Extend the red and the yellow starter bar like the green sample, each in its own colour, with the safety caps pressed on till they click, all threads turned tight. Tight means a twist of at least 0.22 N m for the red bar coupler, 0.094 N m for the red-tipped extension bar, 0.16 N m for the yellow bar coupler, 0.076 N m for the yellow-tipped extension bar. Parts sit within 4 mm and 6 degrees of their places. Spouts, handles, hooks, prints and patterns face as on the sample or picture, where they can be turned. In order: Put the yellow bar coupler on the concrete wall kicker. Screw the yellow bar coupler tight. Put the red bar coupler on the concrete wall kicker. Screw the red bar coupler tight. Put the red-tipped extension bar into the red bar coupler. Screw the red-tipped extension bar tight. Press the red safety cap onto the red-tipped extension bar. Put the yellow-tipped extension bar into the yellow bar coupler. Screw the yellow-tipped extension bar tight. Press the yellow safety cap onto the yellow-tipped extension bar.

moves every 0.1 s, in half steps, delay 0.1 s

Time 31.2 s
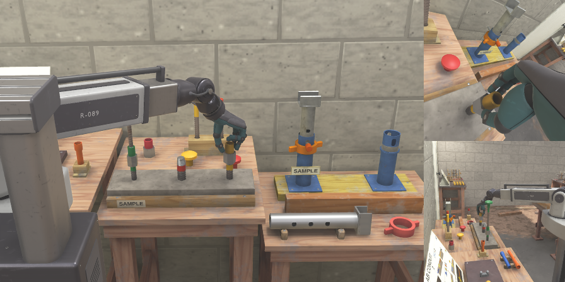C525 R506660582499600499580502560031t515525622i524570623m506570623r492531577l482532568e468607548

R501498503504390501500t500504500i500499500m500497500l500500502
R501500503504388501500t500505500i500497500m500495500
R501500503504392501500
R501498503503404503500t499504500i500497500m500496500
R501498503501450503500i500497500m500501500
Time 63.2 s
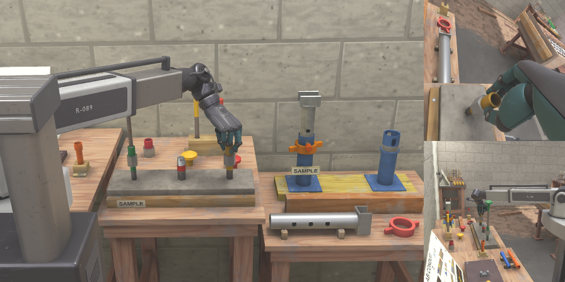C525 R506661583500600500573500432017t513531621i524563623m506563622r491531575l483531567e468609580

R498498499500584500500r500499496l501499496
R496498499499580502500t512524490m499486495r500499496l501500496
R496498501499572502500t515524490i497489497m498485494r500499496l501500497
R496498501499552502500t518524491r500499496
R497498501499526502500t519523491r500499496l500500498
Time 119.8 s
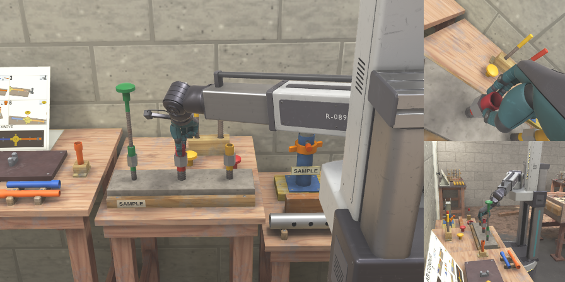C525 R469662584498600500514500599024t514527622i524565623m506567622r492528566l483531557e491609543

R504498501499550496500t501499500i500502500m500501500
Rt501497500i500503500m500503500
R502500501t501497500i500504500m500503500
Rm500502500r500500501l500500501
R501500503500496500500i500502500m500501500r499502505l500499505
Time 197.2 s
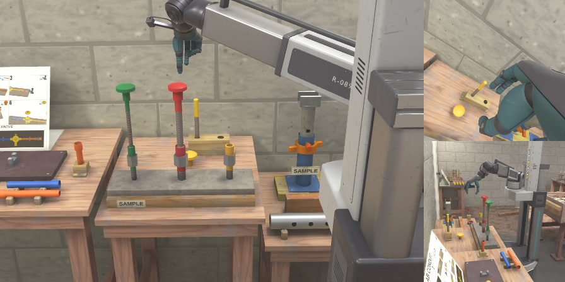C525 R473606612492599508506492600046t515516622i524577623m506577623r491531578l482533570e499565566

R514540577508468501500t500505500i500495500m500495500
R513544574507466498500t500506500
R513548572504466495500t501505498i499493499m500493498r500500498l500500499
R514550570500468494500t500500499i500499500m500499500r500500499l500500501
R515552568496468492500t500502499i500499500m500499500l500500501
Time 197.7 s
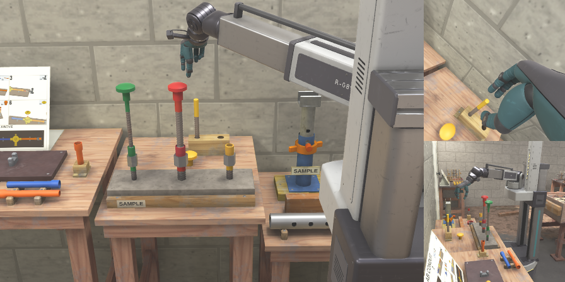C525 R476617631492599511475488596030t515524622i523569623m506569622r491531578l482532570e507575584

R513554566494468492500t500500501i500502501m500503501
R512554563494468492500
R512554559492468493500i500501500
R512550553492472493500
R510546546493476496500
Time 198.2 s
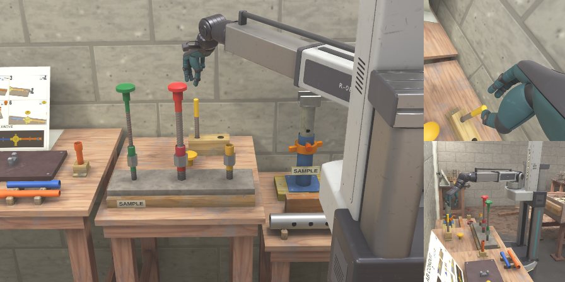C525 R478629646497600504450495587032t515524622i523570623m506571623r491531578l482532570e511583602

R508536532495480496500
R507526522496486499500
R505514510
R503504503500498500500
R502500501
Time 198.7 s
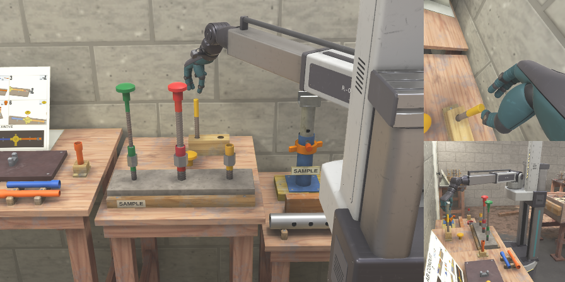C525 R480638654500600499437500578032t515524622i524571623m506571623r491531578l482532570e514589614

hold
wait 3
R501498498
hold
hold
hold
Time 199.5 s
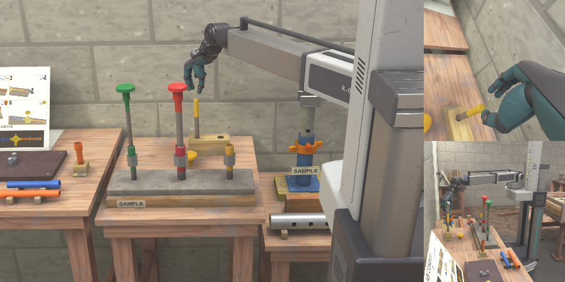C525 R480638653500600500437500578032t515524622i524571623m506571623r491531578l482532570e513589614

R504514501
R504528501t500503500i500498500m500498500
R504538501t500506500i500495500m500495500
R504544499i500495500m500495500
R504542499t500505500i500494500m500495500
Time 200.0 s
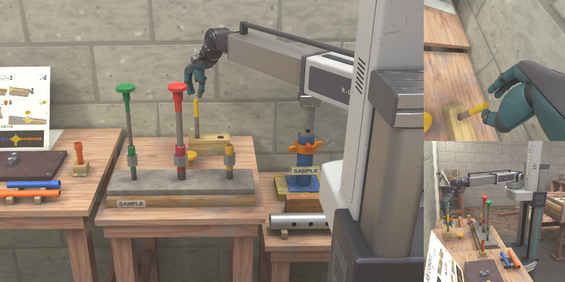C525 R480645653500600500437500578025t515528622i524568623m506568623r491531578l482532570e514596613

R504534501t500505500i500494500m500495500
R504526501t500505500i500494499m500495500
R502516501t500505500i500495499m500495500
R502506501t500505500i500496499m500495500
Rt500499500i500503501m500494500
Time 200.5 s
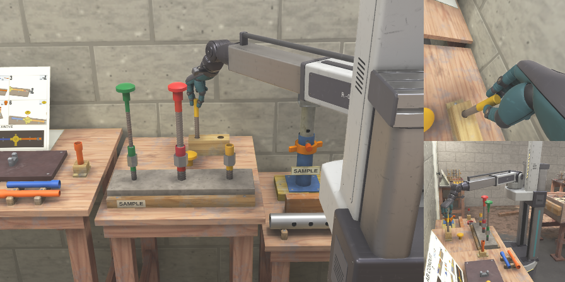C525 R480652653500600500437500578012t515534623i524560622m506561623r491531578l482532570e514601613

Rt500505498i500502500m500498499l501500500
Rt501513495i499497500m499495497r500499497l501500497
Rt502522491i498492498m499492495r500499496l502499496
Rt501514494i499495498m499492496r500499496
R502500501t500513495i499494498m500491496r500499496l502499496
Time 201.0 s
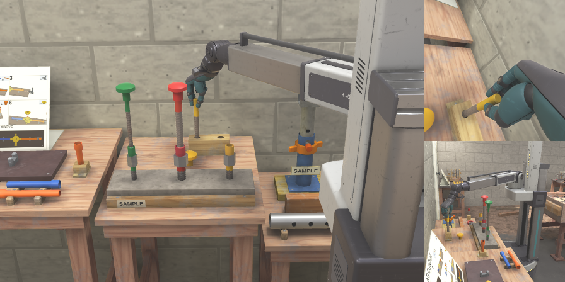C525 R480652653500600500437500578009t516537622i523560622m506560623r492531576l482532568e514601613

Rt500512495r500499496l501499496
Ri499494499r500499496
Rr500499496l501500496
Rr500499496l501500496
hold
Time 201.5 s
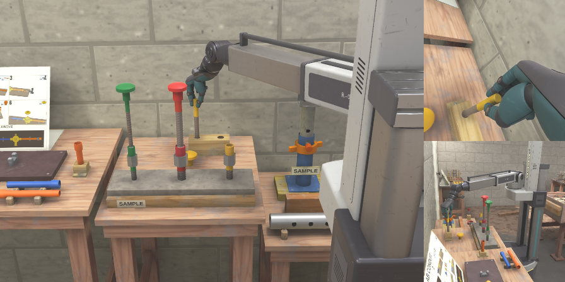C525 R480652653500600500437500578009t516536621i523560622m506560623r492529570l483530561e514601613

Rt500513495r500499496l500500497
hold
Rt500514495r500500496
hold
Rt500515494r500500497l501501499
R502498501i499494498m499490496
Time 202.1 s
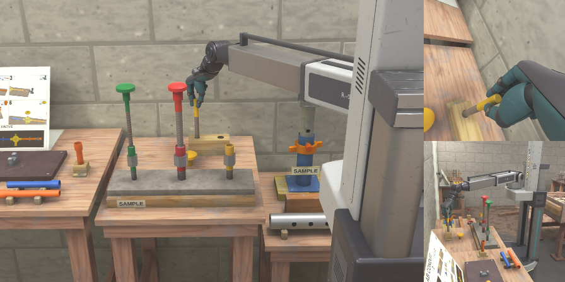C525 R480652653500600500437500578009t516536622i523560622m506560623r492528565l483531557e514601613

R502490501500496500500t500516494r500501498
R502476501500494500500
R502462501499490502500t500517493i499493498m500490495
R502452501499488502500t501518492i499492498m500488495
R504442501500484500500
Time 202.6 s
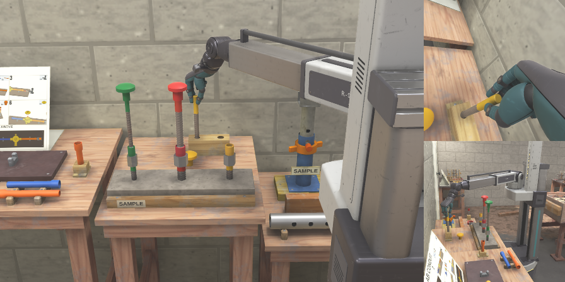C525 R480648653500600500434500575008t515537621i523560622m505560623r492529564l483531556e515598614

R503436497500482500500
R511434474500478500500
R520434448500474500500
R527434427499472502500
R530438419499472502500
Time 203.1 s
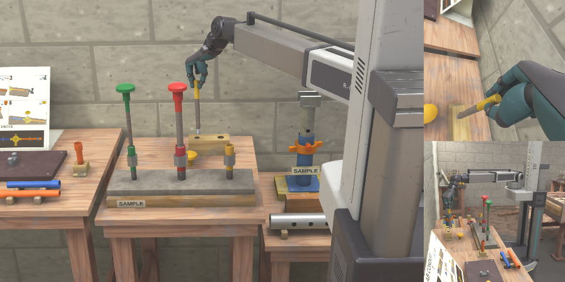C525 R483631646500600500420500560008t515537621i524560622m506560623r492529564l483531556e522581610

R534444414498472499500
R534446412498472499500
R533450410498474499500
R534454408497474501500
R534460406497474501500
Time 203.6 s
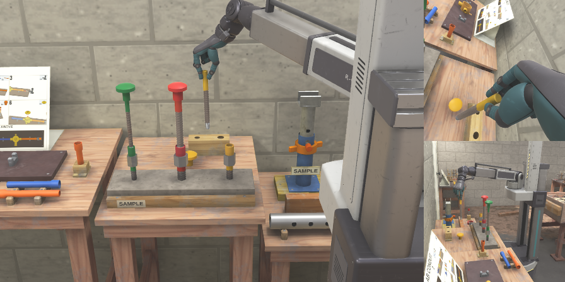C525 R490618625500600501408500540008t515537621i524560622m506560623r492529564l483531556e530572596

R535464404498474499500
R536466402498474499500t500517493i498491498m500488494
R536470402498474499500
R532476412498478499500
R528482423496482499500
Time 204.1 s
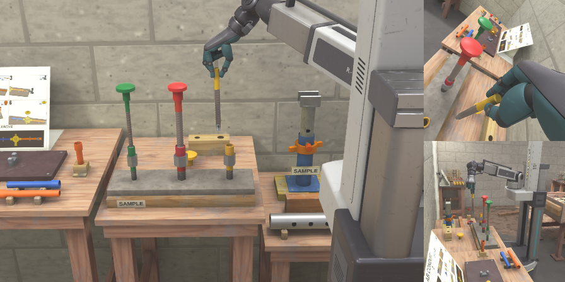C525 R499609599500600501402499518008t515536622i523559622m506559623r492529564l483531556e540565578

R523488440496486499500
R517492457498490499500
R510496478
hold
hold
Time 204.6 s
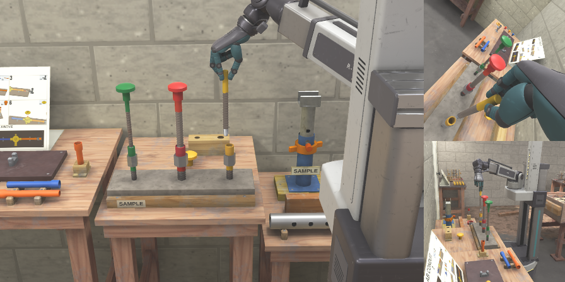C525 R504606585500600500400500506008t515536622i523558622m506559623r492529564l483531556e545563567

hold
hold
R504500501499498502500
R506502500
R507506498500500500500
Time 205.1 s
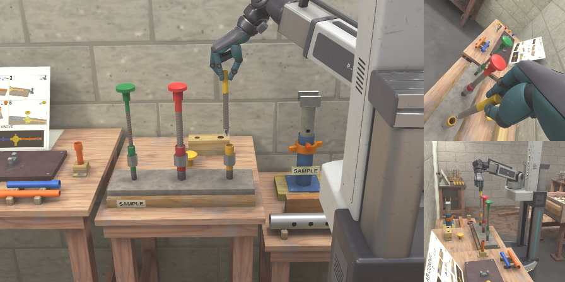C525 R504606585500600500400500506008t515536622i523558622m506559623r492529564l483531556e545563567

R510506497
R509508499
R509508499
R507508498
R506508500
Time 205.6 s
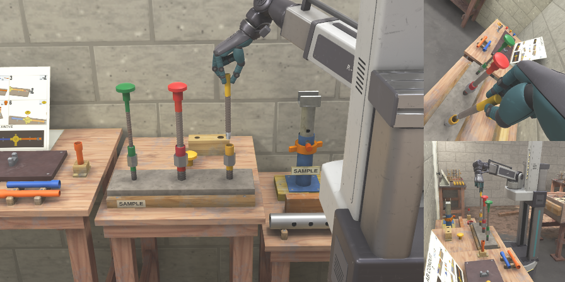C525 R506609584500600500400500506008t515536622i523558622m506559623r492529564l483531556e547565566

R506508500
R504508499
R504508499
R504510501
R504510501
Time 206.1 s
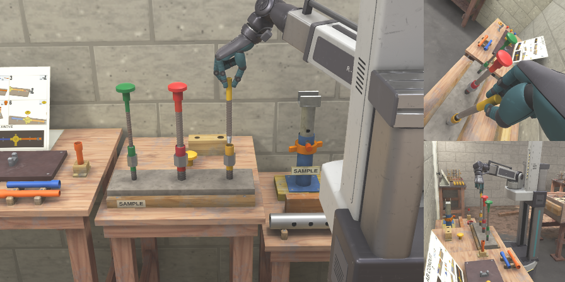C525 R506611583500600500400500506008t514536622i523558622m506559623r492529564l483531556e547567565

R502510501
R502510501
R501510503
R501508503
R501508503
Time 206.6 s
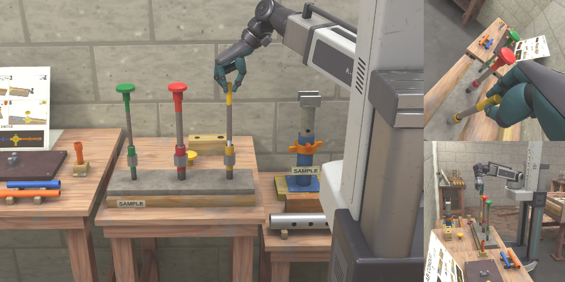C525 R506615583500600500400500506008t514536622i523558622m506559623r492529564l483531556e548570565

R502510501t502518493i499493498m499488494
R504510501
R504510501
R501498503
hold
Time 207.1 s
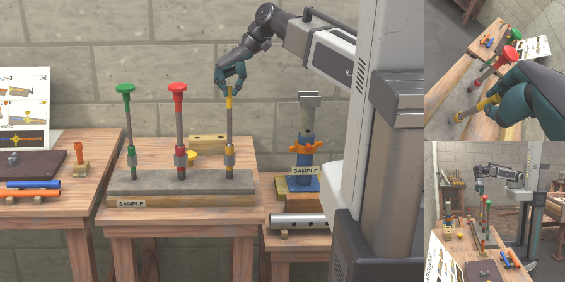C525 R507617583500600500400500506008t515536622i523558622m505558622r492529564l483531556e548572565

hold
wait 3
R501498504t501517493i499494498m500491495
R499500504500506500500t500508497i499497499m500496498
R499500504500532500500t500499500i500501500m500501500r500500501
R499500504500564500500r500500501
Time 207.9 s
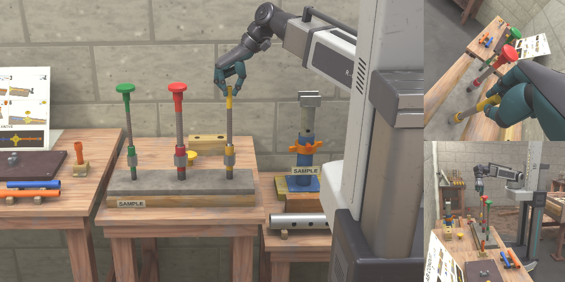C525 R506617583500600500401500510009t515534622i523558622m505558622r492529564l483531556e547572565

R501500503502590501500r500500499
R501500503503604499500r500500499
R501500503503610499500
R501500503502610501500t501503500m500499500
R501498503502610501500
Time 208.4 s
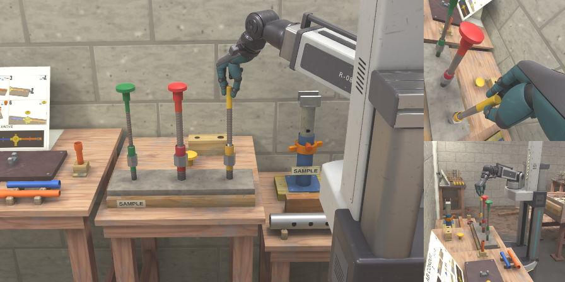C525 R506617583500600499443501582012t514532622i524559622m505559622r493529565l484531556e543572547

R501498503503612499500t501504499
R501500503503612497500t502504499
R501500503503612497500
R501498503503612499500
R501498503501610498500t502502498i500501500m500501499
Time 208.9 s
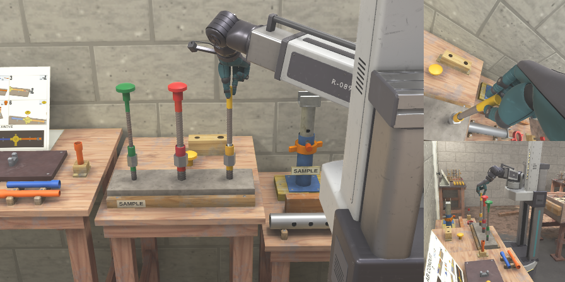C525 R506617583499600500539500592011t514533622i524560622m505559623r493529565l484531556e521572541

R499498502501600498500t502498499i500505501m500505500r500500501l500500501
R501498504501578498500t502496499i500507501m500507500r499500503l499500502
R501498503499516497500t501495500m501507500r499499506l499500507
R503500503499456497500t499497500i500502500m501503500r499501509l499500510
R504500501498416499500l500500506
